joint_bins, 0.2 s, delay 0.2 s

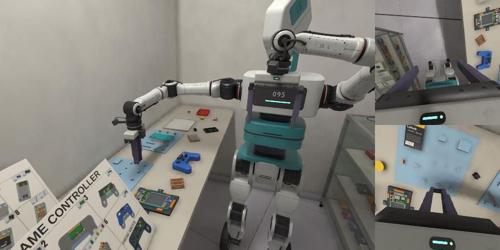R joints 71 82 -75 81 -92 85 -105, 409 -574 81, 0 0 -100, -97 -23 0, 25. L joints 125 10 -89 87 124 -98 80, 373 -15 348, 0 0 -100, 0 -100 0, 128. Torso joints 404. Base. Camera 1087 -6 611, -84 -38 -38, -41 91 -1

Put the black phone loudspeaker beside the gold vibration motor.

130 108 130 129 123 133 153 46 128 128 128 128 128 128 128 255 128 128 128 128
